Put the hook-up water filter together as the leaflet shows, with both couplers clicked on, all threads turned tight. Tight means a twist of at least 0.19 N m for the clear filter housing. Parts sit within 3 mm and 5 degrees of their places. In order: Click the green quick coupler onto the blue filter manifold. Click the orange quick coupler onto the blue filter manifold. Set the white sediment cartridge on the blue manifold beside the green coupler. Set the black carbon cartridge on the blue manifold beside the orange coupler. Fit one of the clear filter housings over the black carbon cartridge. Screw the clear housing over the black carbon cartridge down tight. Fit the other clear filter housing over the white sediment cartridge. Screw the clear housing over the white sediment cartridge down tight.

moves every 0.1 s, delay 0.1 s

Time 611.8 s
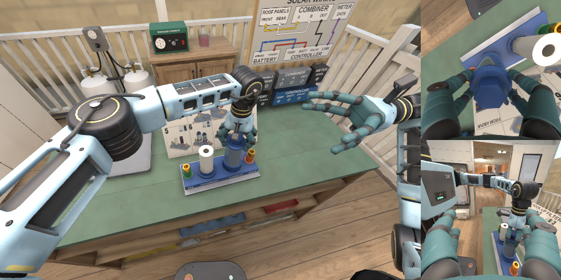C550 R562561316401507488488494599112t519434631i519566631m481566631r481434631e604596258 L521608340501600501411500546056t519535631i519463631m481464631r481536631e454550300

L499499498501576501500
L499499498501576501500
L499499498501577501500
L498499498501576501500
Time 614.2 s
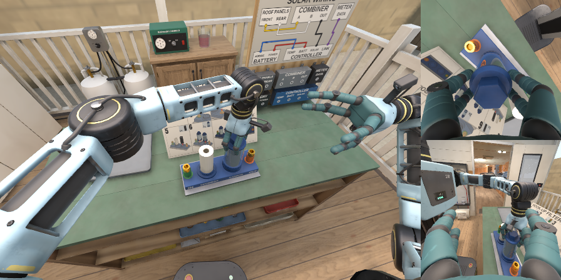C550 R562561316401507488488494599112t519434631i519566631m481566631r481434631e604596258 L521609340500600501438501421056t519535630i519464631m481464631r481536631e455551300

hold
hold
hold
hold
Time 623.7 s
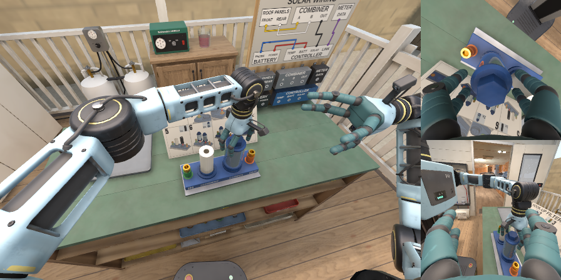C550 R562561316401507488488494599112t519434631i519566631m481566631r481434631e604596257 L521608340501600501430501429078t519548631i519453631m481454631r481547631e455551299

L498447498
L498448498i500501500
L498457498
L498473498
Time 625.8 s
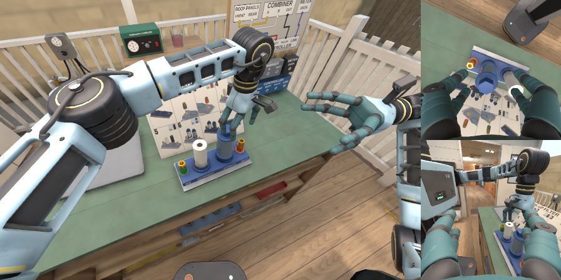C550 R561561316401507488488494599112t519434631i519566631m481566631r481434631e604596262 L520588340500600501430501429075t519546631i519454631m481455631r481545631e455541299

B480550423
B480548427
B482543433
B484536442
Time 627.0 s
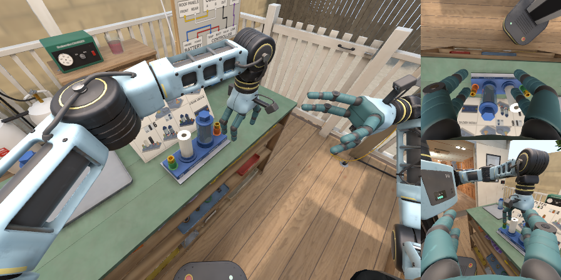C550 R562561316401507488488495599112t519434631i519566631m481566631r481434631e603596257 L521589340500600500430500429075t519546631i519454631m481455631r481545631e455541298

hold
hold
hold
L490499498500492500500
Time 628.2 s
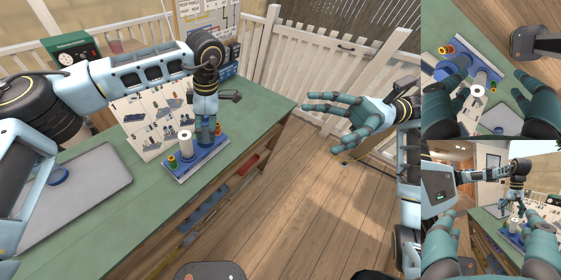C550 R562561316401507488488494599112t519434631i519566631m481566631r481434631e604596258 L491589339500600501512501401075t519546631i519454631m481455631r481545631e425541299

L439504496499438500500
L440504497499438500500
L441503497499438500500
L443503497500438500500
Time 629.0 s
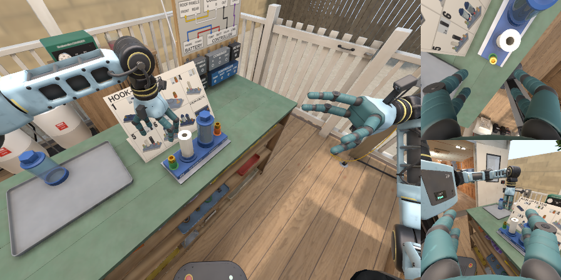C550 R562561316401507488488494599112t519434631i519566631m481566631r481434631e604596258 L455591338500600500599500489075t519546631i519454631m481455631r481545631e398543287

L445504497500438500500e472503476
L445504497500438501500e474502475
L444504497500438501500
L443504497500438500500
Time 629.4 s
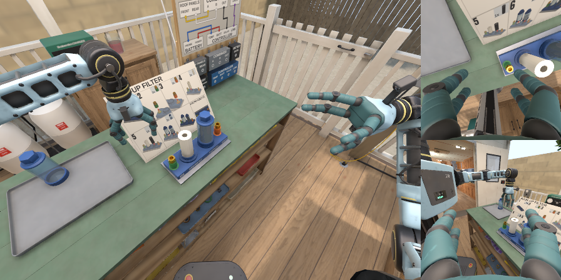C550 R562561316401507488488494599112t519434631i519566631m481566631r481434631e604596258 L441593338500600500588500547075t519546631i519454631m481455631r481545631e391543281

L443504497500438500500
L442505496500438500500
L442506496499438501500
L440506495499438501500
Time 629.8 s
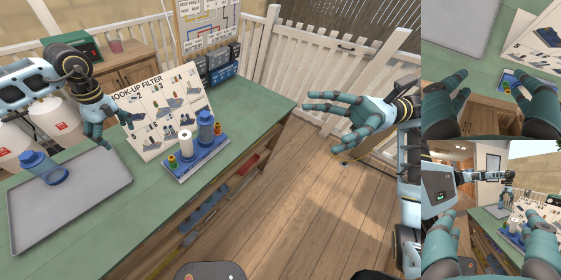C550 R562561316401507488488494599112t519434631i519566631m481566631r481434631e604596258 L420594337501600500532500595075t519546631i519454631m481455631r481545631e382545270

L439506495500438501500
L437506494500438501500
L435506493500439500500
L432507492500439500500e490502478
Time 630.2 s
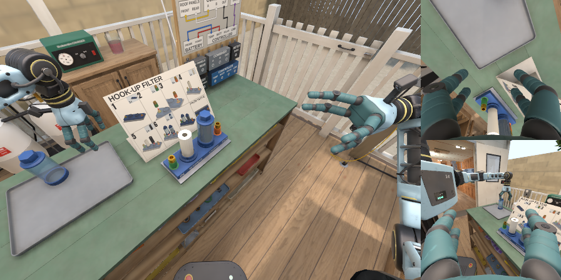C550 R562561316401507488488494599112t519434631i519566631m481566631r481434631e604596258 L401596336500600500466501594075t519546631i519454631m481455631r481545631e378547263

L429507492500439501500e492500481
L427508491500440501500
L426508491500442501500
L425509490500445501500
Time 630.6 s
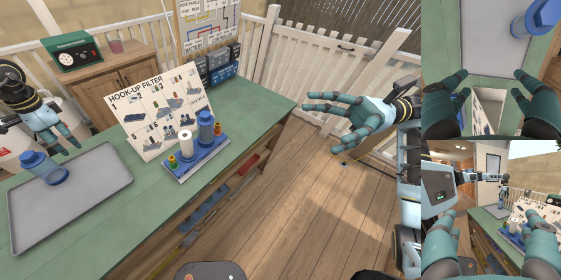C550 R562561316401507488488494599112t519434631i519566631m481566631r481434631e604596258 L382599334501600500420501560075t519546631i519454631m481455631r481545631e376547258

L425510490500449501500
L426511491500456501500
L431511491500462501500
L444511493500472502500
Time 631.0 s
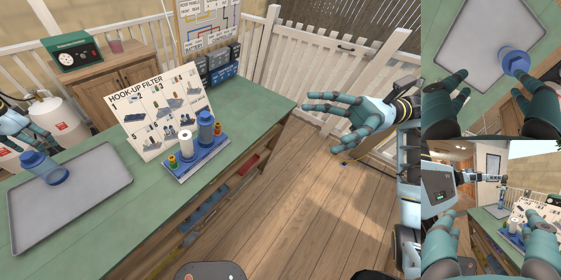C550 R562561317401507489488494599112t519434631i519566631m481566631r481434631e604596258 L355603331501600500400501505075t519546631i519454631m481455631r481545631e376548257

L459510495500480502500
L476507497
L489503499501495501500
hold
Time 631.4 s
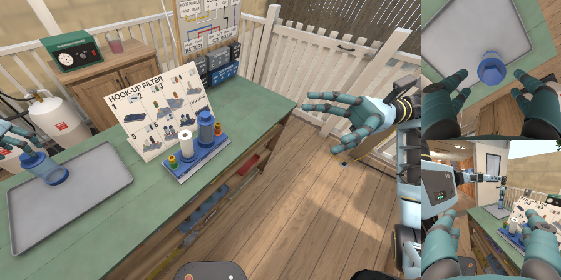C550 R562561316401507488488494599112t519434631i519566631m481566631r481434631e605596258 L344606330500600500401500487075t519546631i519454631m481455631r481545631e377549260

hold
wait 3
L502499499
L504499500
hold
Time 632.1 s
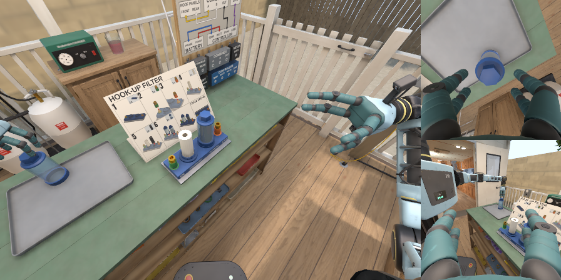C550 R562561316401507488488494599112t519434631i519566631m481566631r481434631e604596258 L344606330500600500401500487075t519546631i519454631m481455631r481545631e377549260

hold
hold
hold
L500509498
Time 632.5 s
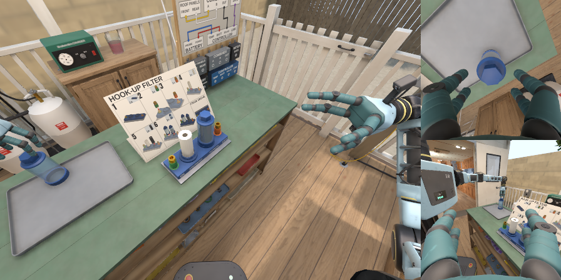C550 R562561316401507488488494599112t519434631i519566631m481566631r481434631e604596258 L345606330500600500401500487075t519546631i519454631m481455631r481545631e377549260

L500520498499500500500
L500530497
L500533498
L501529498
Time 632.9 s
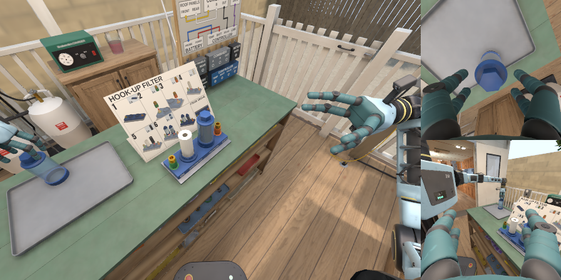C550 R562561317401507488488494599112t519434631i519566631m481566631r481434631e604596258 L345613330500600499401500487075t519546631i519454631m481455631r481545631e377551261

L501523499
L501514498
hold
hold
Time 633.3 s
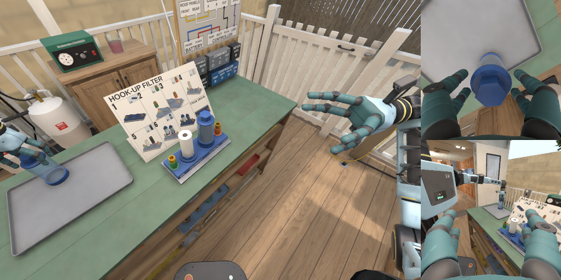C550 R562561316401507488488494599112t519434631i519566631m481566631r481434631e604596258 L345619330500600499401500487075t519546631i519454631m481455631r481545631e377553262

hold
hold
Lt500488500i500512500m500511500r500488500
hold
Lt500488500i500512500m500511500r500488500
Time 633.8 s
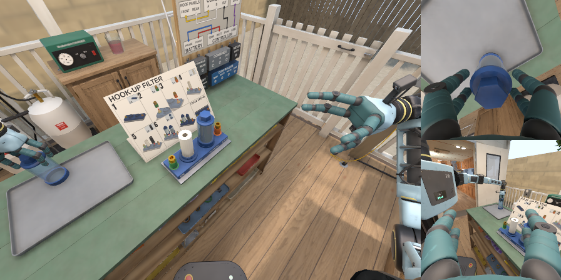C550 R562561316401507488488494599112t519434631i519566631m481566631r481434631e604596258 L345619330500600499401500487059t519537631i519462631m481461632r481538631e377553261

Lt499500500m500503500r500499500
Lt500496499i500507499m500507499r500493499
L501497499t500491499i500513498m500514498r500486498
L501489499t500487498i500517497m500519497r500480497
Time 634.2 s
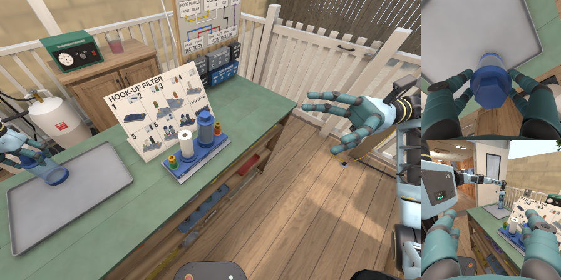C550 R562561316401507488488494599112t519434631i519566631m481566631r481434631e604596258 L345619330500600499401500487056t519536631i519464631m481463631r481537631e377553261

L502479500i500517497
L511466501
L523459502500499500500r500482497
L539455505
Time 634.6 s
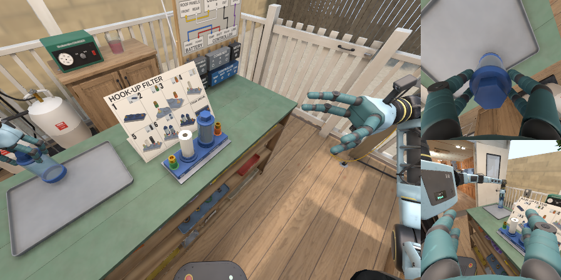C550 R562561316401507488488494599112t519434631i519566631m481566631r481434631e605596258 L346613330500600499401500487055t519535631i519464631m481463631r481536631e377552261

L552457507500498500500
L562461509e500487496
L567466509500498500500
L570470510500498499500
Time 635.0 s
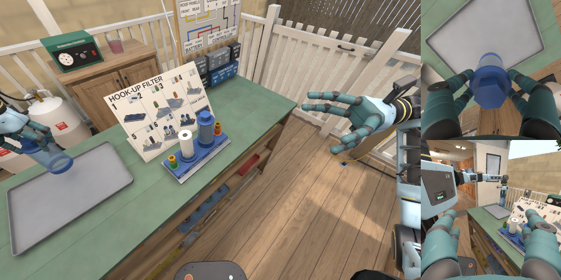C550 R562561316401507488488494599112t519434631i519566631m481566631r481434631e604596258 L364599333499600500401499485055t519535631i519464631m481463631r481536631e376547257

L571472510500497499500
L572474510
L573476510500497499500
L573478510
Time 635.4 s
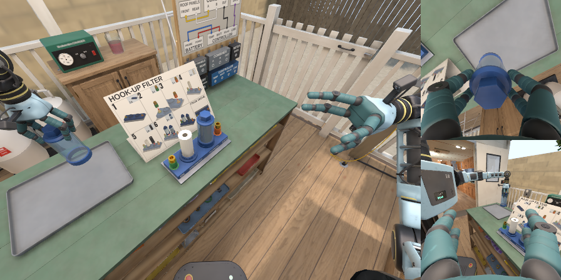C550 R562561316401507488488494599112t519434631i519566631m481566631r481434631e604596258 L383592336499600500402500483055t519535631i519464631m481463631r481536631e377545260

L574478511500497499500
L574479511
L574480511500497499500
L574482510e525487534
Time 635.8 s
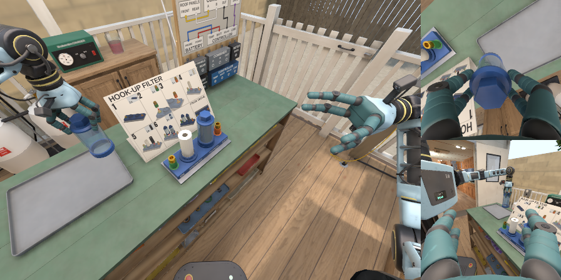C550 R562561316401507488488494599112t519434631i519566631m481566631r481434631e604596258 L406585340500600500402500480055t519535631i519464631m481463631r481536631e381543267

L574482510500497499500e529486535
L574483510e533485536
L573484510500498499500
L573485511500498500500
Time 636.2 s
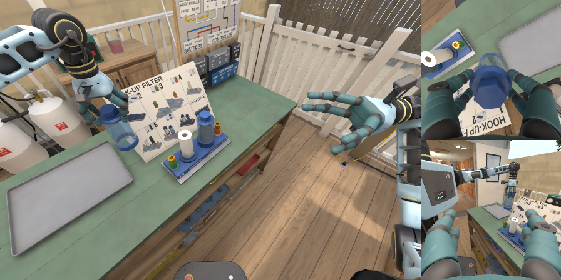C550 R562561316401507488488494599112t519434631i519566631m481566631r481434631e604596258 L431580344500600500403500477055t519535631i519464631m481463631r481536631e391538280

L573486511500498499500
L574487511500498499500
L573488510
L571490510501499500500
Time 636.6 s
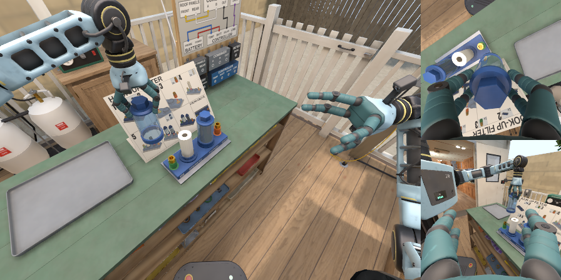C550 R562561316401507488488494599112t519434631i519566631m481566631r481434631e604596258 L451576348500600499403500475055t519535631i519464631m481463631r481536631e402535288

L567493509501499500500
L554498507
L539501505
L522503502
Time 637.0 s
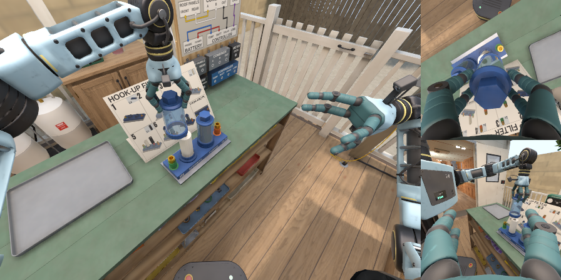C550 R562561316401507488488494599112t519434631i519566631m481566631r481434631e604596257 L471574351499600499403499474055t519535631i519464631m481463631r481536631e418533296

hold
hold
hold
hold
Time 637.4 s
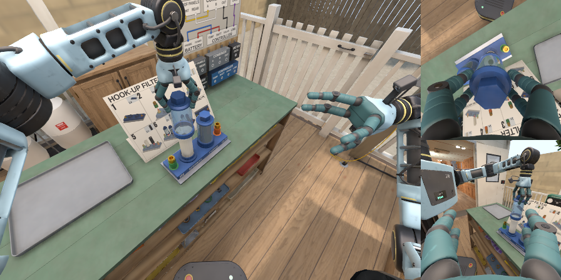C550 R562561316401507488488494599112t519434631i519566631m481566631r481434631e604596257 L476575351500600500404500474055t519535631i519464631m481463631r481536631e423533297

hold
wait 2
L497499498
hold
L497499498
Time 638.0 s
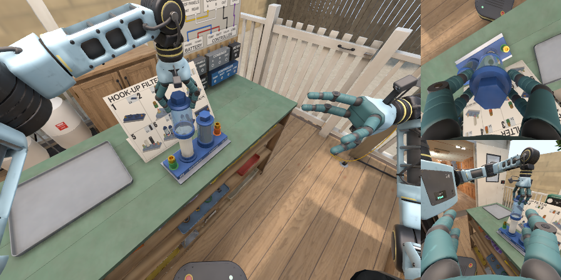C550 R562561316401507488488494599112t519434631i519566631m481566631r481434631e604596257 L475575351500600500404500474055t519535631i519464631m481463631r481536631e422533297

hold
hold
L498507498500497500500
L498517498500494499500
L498529498499490499500
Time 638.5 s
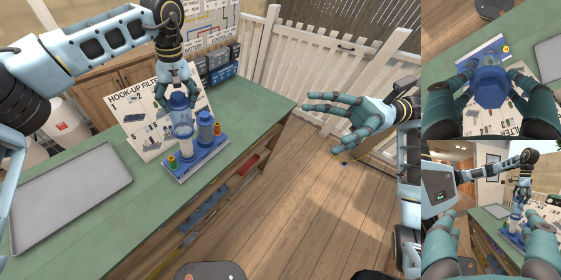C550 R562561316401507488488494599112t519434631i519566631m481566631r481434631e604596257 L475575351500600500404500473055t519535631i519464631m481463631r481536631e422534297

L498537499499488499500
L499544499
L499548499500494500500
L499548498
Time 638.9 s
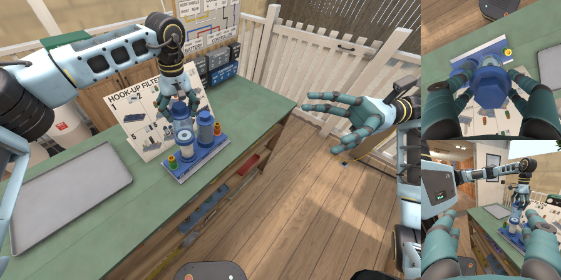C550 R562561316401507488488494599112t519434631i519566631m481566631r481434631e604596257 L475588351501600499407500462055t519535631i519464631m481463631r481536631e420540298

L499544497
L499535498
L499525498
L499515498
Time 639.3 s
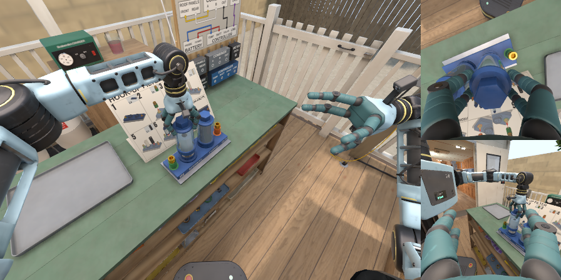C550 R562561316401507488488494599112t519434631i519566631m481566631r481434631e604596257 L475602351500600499408500461055t519535631i519464631m481463631r481536631e419545298

hold
hold
hold
hold
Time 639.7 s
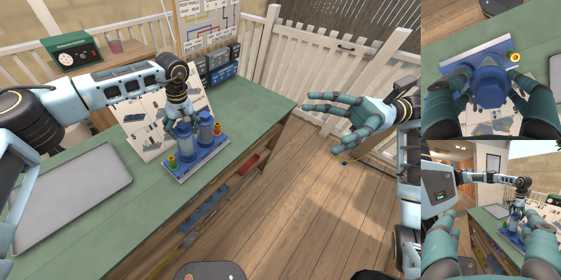C550 R562561316401507488488494599112t519434631i519566631m481566631r481434631e604596257 L475605351500600499408500461055t519535631i519464631m481463631r481536631e419546298

L499500499
L499502500501500499500
L499503499
L499504499
L499503499
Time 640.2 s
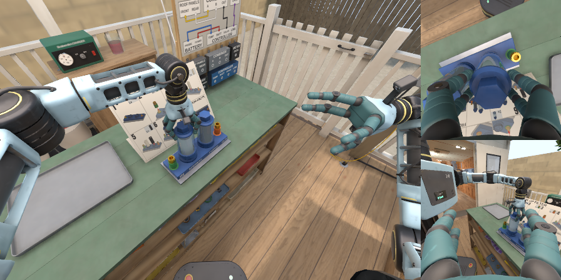C550 R562561316401507488488494599112t519434631i519566631m481566631r481434631e604596257 L475606351501600500408501461055t519535631i519464631m481463631r481536631e419547298

L499503499500504500500
L499502499500523500500
L499501499501545500500
L499501499501562500500
